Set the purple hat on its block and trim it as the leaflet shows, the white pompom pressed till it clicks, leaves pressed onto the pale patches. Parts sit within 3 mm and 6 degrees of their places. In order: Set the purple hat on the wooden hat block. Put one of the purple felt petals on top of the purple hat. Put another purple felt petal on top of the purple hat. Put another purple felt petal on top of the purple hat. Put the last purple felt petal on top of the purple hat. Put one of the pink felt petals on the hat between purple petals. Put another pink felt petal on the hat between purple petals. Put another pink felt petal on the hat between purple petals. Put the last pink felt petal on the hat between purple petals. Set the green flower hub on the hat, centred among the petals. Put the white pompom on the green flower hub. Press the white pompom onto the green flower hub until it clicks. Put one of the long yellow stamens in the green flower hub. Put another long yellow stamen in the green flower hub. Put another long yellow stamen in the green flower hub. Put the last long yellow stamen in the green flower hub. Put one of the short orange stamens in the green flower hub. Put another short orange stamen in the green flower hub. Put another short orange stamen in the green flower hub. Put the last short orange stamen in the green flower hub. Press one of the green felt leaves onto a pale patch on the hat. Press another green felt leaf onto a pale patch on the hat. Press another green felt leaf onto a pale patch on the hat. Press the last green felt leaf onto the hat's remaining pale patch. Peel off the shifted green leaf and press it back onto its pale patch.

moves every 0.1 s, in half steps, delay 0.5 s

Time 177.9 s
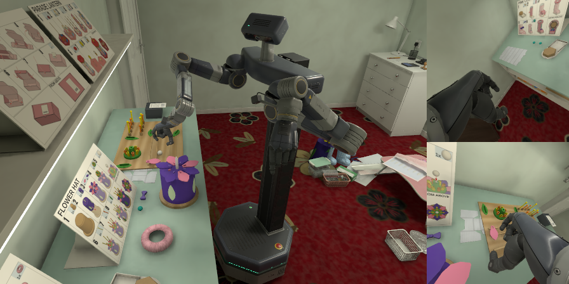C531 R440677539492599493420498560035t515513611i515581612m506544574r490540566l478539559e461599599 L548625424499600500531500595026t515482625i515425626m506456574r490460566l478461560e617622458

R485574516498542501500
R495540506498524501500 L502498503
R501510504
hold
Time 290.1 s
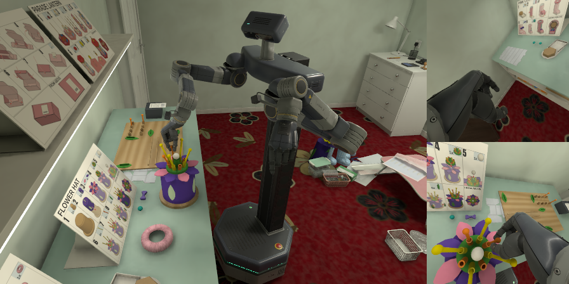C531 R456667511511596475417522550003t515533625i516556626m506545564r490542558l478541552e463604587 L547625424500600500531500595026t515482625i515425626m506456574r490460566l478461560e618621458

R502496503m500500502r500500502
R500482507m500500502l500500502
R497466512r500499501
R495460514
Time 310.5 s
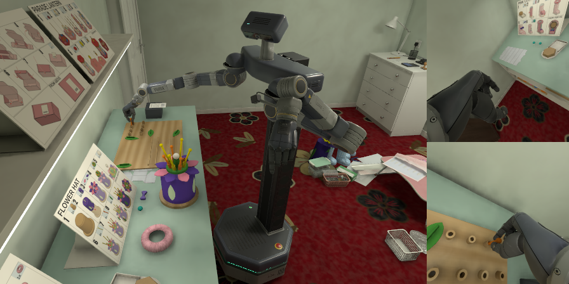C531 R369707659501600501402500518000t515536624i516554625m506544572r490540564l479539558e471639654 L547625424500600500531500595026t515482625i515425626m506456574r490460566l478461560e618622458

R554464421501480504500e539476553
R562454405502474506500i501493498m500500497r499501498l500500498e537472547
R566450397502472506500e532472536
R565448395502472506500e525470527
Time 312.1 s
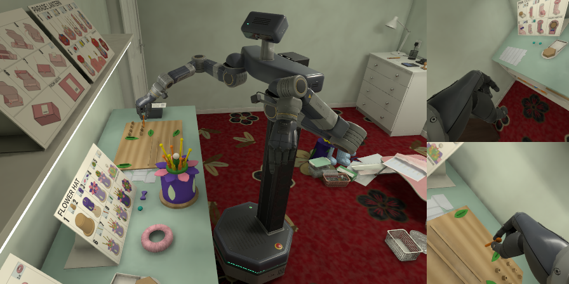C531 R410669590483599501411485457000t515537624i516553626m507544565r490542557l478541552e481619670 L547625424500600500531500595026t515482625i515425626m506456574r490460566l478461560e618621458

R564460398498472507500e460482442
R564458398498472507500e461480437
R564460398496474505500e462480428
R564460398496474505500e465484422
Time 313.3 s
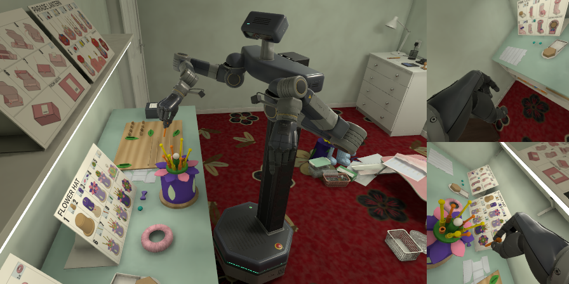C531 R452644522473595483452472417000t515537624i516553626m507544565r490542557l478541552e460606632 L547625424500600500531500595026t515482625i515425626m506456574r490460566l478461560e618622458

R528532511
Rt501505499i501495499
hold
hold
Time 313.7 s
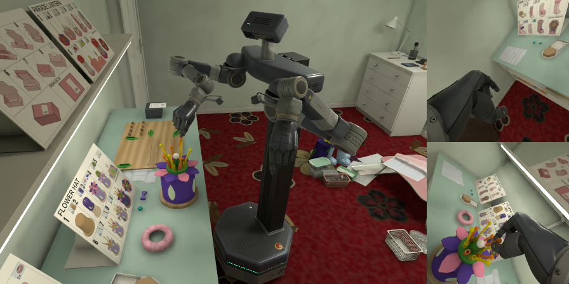C531 R473649506473595482455471416000t515536624i517554625m507544566r490542559l478541553e458605606 L548625424499600500531500595026t515482625i515425626m506456574r490460566l478461560e618621458

Rt500504499
hold
R500500507
hold
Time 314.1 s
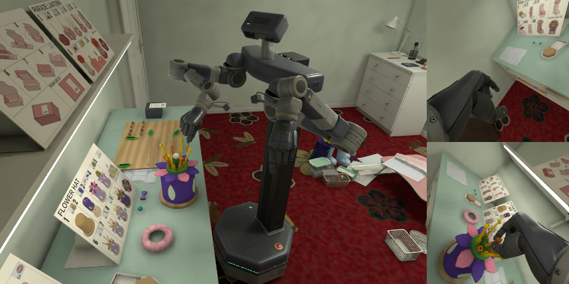C531 R476653507473595482455471416000t515536624i516554626m507544567r490542560l479540554e458607605 L547625424500600500531500595026t515482625i515425626m506456574r490460566l478461560e618621458

R502500506
hold
hold
R497512500500500503500
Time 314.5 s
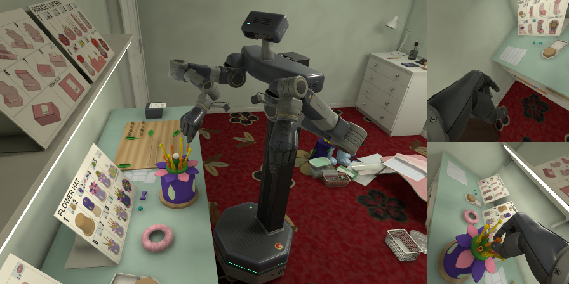C531 R476653507473595482455471416000t515536624i517554626m507544567r490542560l479540554e458607605 L548625424500600500531500595026t515482625i515425626m506456574r490460566l478461560e618621458

R495526496499500506500
R493530498
R492526499
R493522500
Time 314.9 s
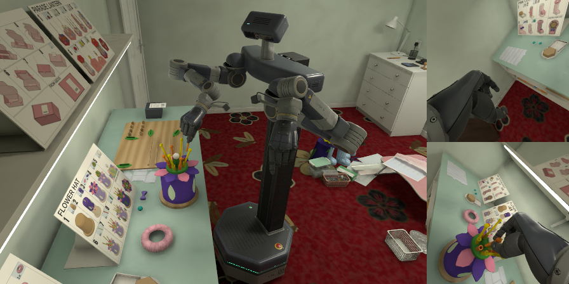C531 R476653508473595482455471416000t515536624i517554626m507544567r490542560l479540554e458607605 L547625424500600500531500595026t515482625i515425626m506456574r490460566l478461560e618621458

R496520501
R497518500
R497516500
R496518501
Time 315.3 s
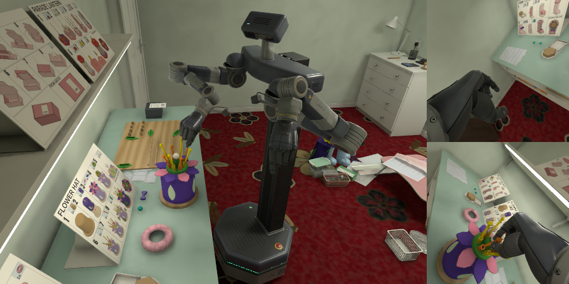C531 R475659507471594482455470416000t515536624i517554626m507544567r490542560l479540554e457610604 L547625424500600500531500595026t515482625i515425626m506456574r490460566l478461560e618621458

R496516501
R498508501
hold
hold
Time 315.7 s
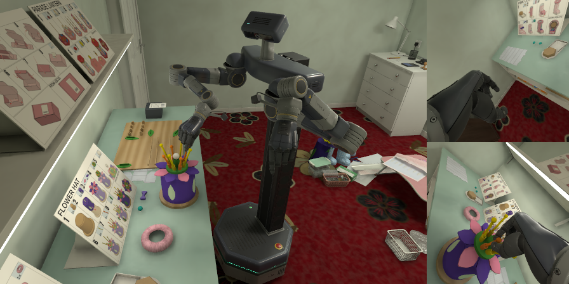C531 R473663506471594482455470416000t515536624i517554626m507544567r490542560l479540554e457614604 L547625424500600500531500595026t515482625i515425626m506456574r490460566l478461560e618621458

hold
Rt500502499i500498499
Rt499500500i500499500
Rt500499500i500502500
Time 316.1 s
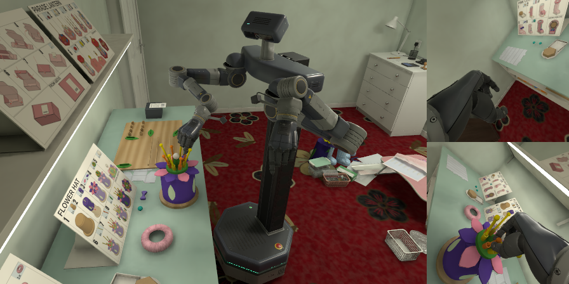C531 R473666505471594482455470416000t515536624i517554626m507544567r490542560l479540554e457616604 L547625424500600500531500595026t515482625i515425626m506456574r490460566l478461560e618621458

Rt500497500i500503500
Rt501496500i500504500
Rt500492500i499510500m500500502r500499502l500500501
Rt500494500r500500502l500500502
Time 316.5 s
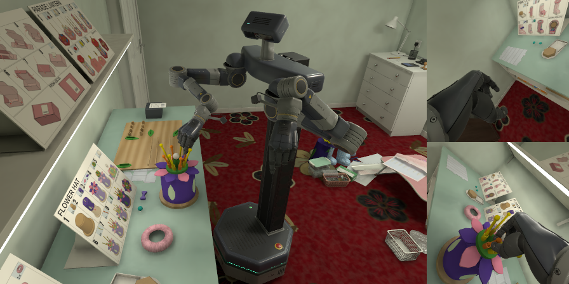C531 R473666505471594482455470416000t515536624i517554626m506544567r490542560l479540554e457616604 L547625424500600500531500595026t515482625i515425626m506456574r490460566l478461560e618621458

Rt500497500m500500502r500500502l500500503
Rm500500502r500500502
Rm500500502r500500502
R504490505i499500499m500500502r500500502l500500502
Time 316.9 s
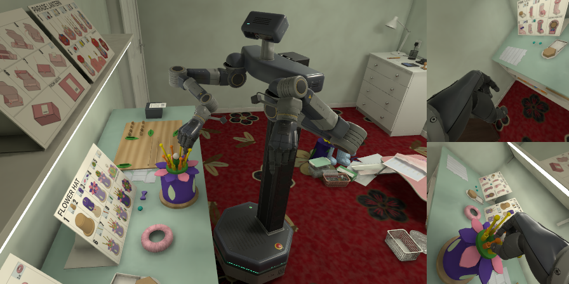C531 R473666505471594482455470416006t515531624i516559626m507544568r490542560l479540555e457616604 L547625424500600500531500595026t515482625i515425626m506456574r490460566l478461560e618621458

R508474507m500500502r500500502
R510462507m500500502
R512460509r500499501l500499501
R503454510501504502500t500502500i500499500m500499502e503468500
R483442515504508502500t500507499i501494499m500500499r500499499l501500498e505458506
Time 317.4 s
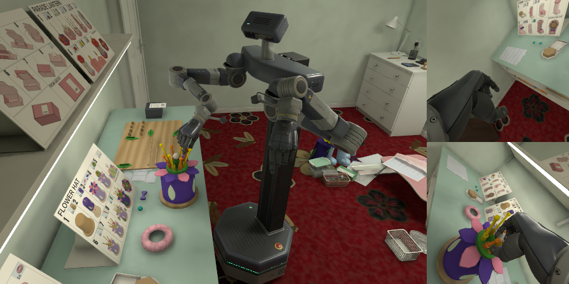C531 R473666505471594482455470416012t515528624i516566626m507544571r490541563l479540557e457616604 L547625424500600500531500595026t515482625i515425626m506456574r490460566l478461560e618621458

R460436527506512501500t500501500i500499500m500500501r500500501l501500500e505456524
R437434549507518502500t500505499i500496499m500500499r500500499l500500499e502458550
R423446571507520502500t500498501i500502501m499500501r500500501l500500501e506466565
R418470585508520501500i500501501l500500501e505484578
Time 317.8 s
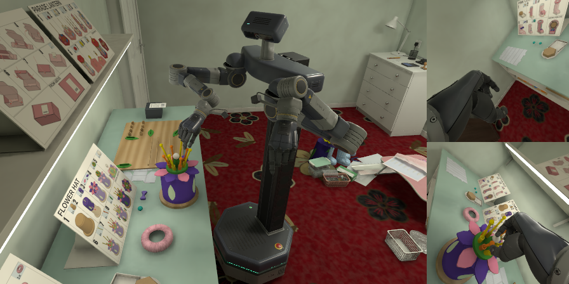C531 R475659506471594482455470416012t515528624i515565625m507544573r490541565l478540559e457613604 L548625424500600500531500595026t515482625i515425626m506456574r490460566l478461560e618621458

R419494592508518501500m500500501e509496583
R421512595510520503500e512500581
R425522594510520503500e514506574
R427532593510520500500e515516568
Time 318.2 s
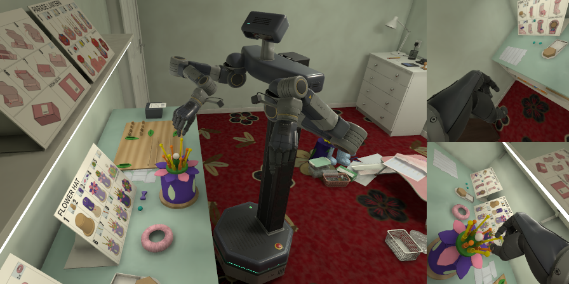C531 R466646513468594488448472419006t515532624i515563625m507544573r490540565l479539559e458603610 L548625424500600500531500595026t515482625i515425626m506456574r490460566l478461560e618621458

R428538595510520500500e519516566
R432542597508520501500e522516563
R437546596507520500500e523520558
R438550595510520500500e521520549
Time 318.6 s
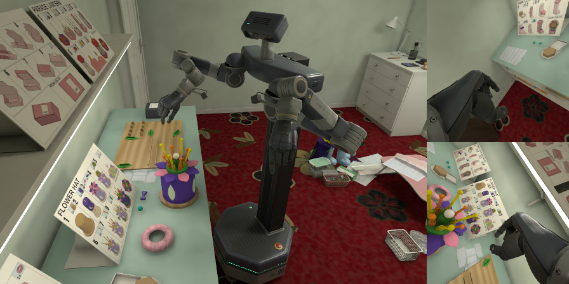C531 R445644535465594501435477428008t515530625i516564626m506543574r490540566l479539560e461602633 L547625424500600500531500595026t515482625i515425626m506456574r490460566l478461560e618622458

R440554594510520500500e522520546
R440556594509520498500e520520537
R443558594509520498500e519526536
R447560593509520498500e516526528
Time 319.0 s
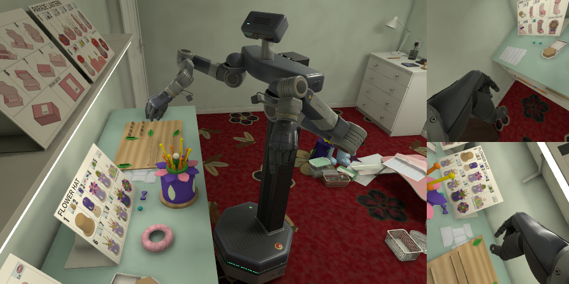C531 R429653557467593513425482437008t515530625i516564626m507543574r490540566l479539560e465606648 L547625424500600500531500595026t515482625i515425626m506456574r490460566l478461560e618622458

R450562594509520498500e515524524
R451564596509520498500e515530524
R454564596509520498500e511534519
R458566595509520498500e511530515
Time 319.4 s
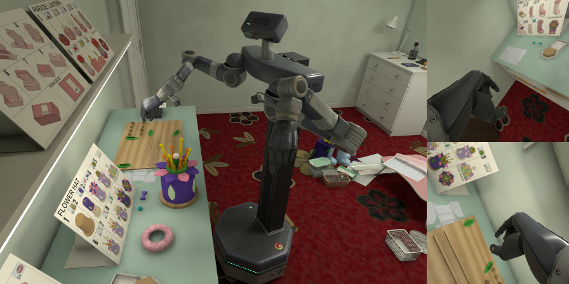C531 R417664575470593523416486447008t515530625i516564626m507543574r490540566l479539560e469609655 L547625424500600500531500595026t515482625i515425626m506456574r490460566l478461560e618622458

R464570596507520500500e510532510 Le499502498
R468570595508518497500e510534510
R482572597508518497500e513536511
R499574597508520497500e514534512
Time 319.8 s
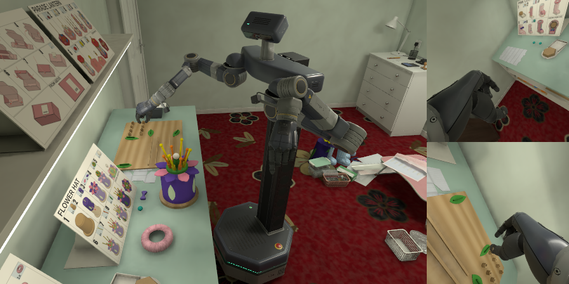C531 R405678597476591534409491460008t515530625i516564626m507543574r490540566l479539560e473616661 L547625424500600500531500595026t515482625i515425626m506456574r490460566l478461560e618622458

R520560582506518498500
R543538555506514498500
R544516530504510499500
R523506511
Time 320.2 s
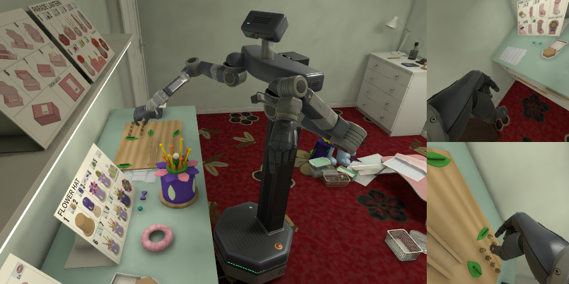C531 R396696621485589543403496475008t515530625i516564626m507543574r490540566l479539560e476625665 L547625424500600500531500595026t515482625i515425626m506456574r490460566l478461560e618622458

hold
hold
hold
hold
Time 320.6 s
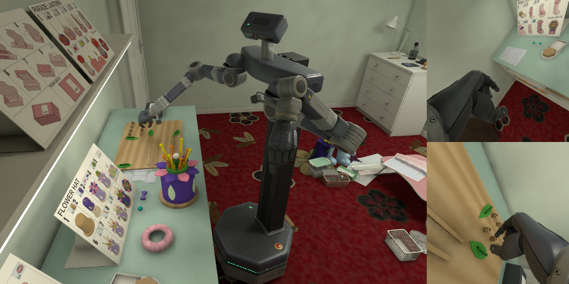C531 R400707636492587549401499486008t515530625i516564626m507543574r490540566l479539560e480629668 L547625425500600500531500595026t515482625i515425626m506456574r490460566l478461560e618622458

hold
R503498500
hold
hold
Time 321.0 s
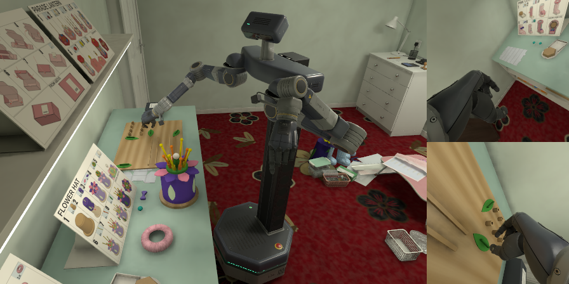C531 R403708637493587549401499488008t515530625i516564626m507543574r490540566l479539560e481630669 L547625424500600500531500595026t515482625i515425626m506456574r490460566l478461560e617622458

R502514509
R502528516499500498500
R501530519e500512497
R500528517
R501526514
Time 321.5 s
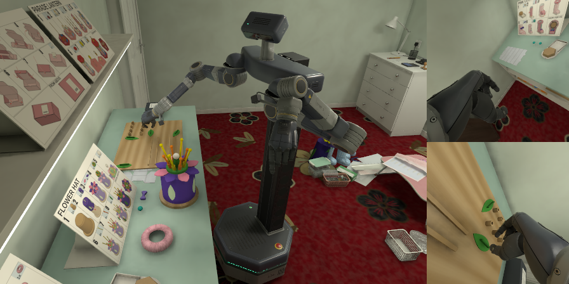C531 R403708637493587549401499488008t515530625i516564626m507543574r490540566l479539560e481630669 L547625424500600500531500595026t515482625i515425626m506456574r490460566l478461560e618622458

R501522514t500506500i500495500
R500514510t500507500i500494500
Rt500507500i501494500
Rt500504499i501496499
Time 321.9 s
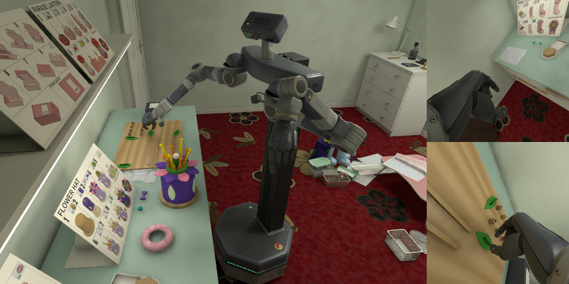C531 R403713640494587549401500488008t515530625i516564626m507543574r490540566l479539560e482632669 L547625424500600500531500595026t515482625i515425626m506456574r490460566l478461560e618622458

Rt500504499i501496499m500500498r500500498l500500498
R503502500t500501500i500498500m499500500r499500500l500499500
R503504500i499500500
R501506502t500502499i500498499m500500499r500500499l501500500
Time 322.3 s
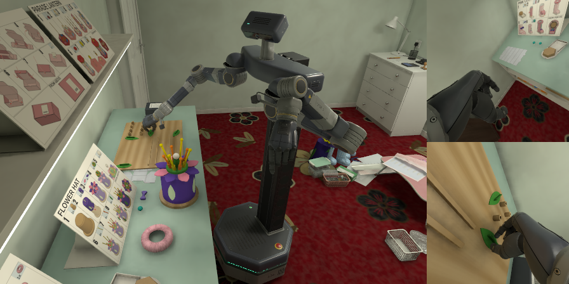C531 R403718643494587549401500488001t515535625i516559626m507544574r490540566l479539560e482635669 L547625424500600500531500595026t515482625i515425626m506456574r490460566l478461560e618622458

R500506500t500504499i500497499l500501498
R502498499
R503490500m500500498r500500499
R501482502r500500499
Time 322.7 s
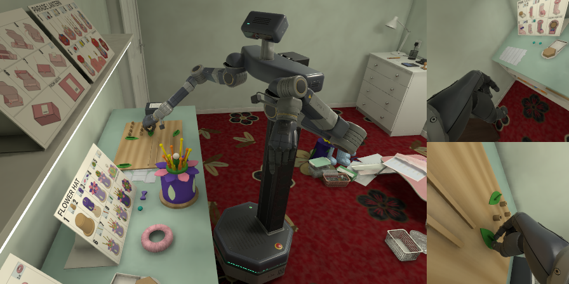C531 R403718643494587549401499488000t515538625i516556626m506543573r490540565l479539559e482635669 L547625424500600500531500595026t515482625i515425626m506456574r490460566l478461560e618622458

R503478500497500500500t500502499
R508476497483496497500e517478520
R512474493466492495500i500499500e531468532
R521472487451488491500m500500501e547468540
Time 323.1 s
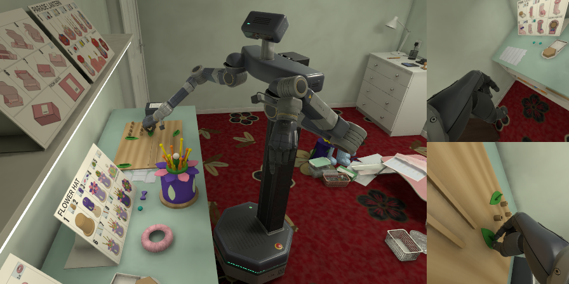C531 R403718642494587549401499488000t515539625i516556625m506544572r490540564l478539558e482635669 L547625424500600500531500595026t515482625i515425626m506456574r490460566l478461560e618622458

R529472481442486488500i500498499e558478542
R527474480440488489500e560506535
R523478481445488489500e559546523
R523482478444486484500e556582509
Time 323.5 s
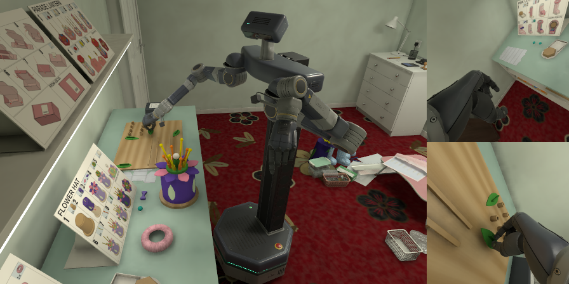C531 R404714641494591541401500486000t515539624i516556625m506544571r490540563l478539557e486630673 L547625424500600500531500595026t515482625i515425626m506456574r490460566l478461560e618622458

R527482473440484482500t501503499m500500499e545592494
R529482471436484480500e527582483
R529484471436484477500i500497499l501500499e505568474
R530486470438484476500r500501499e490554470
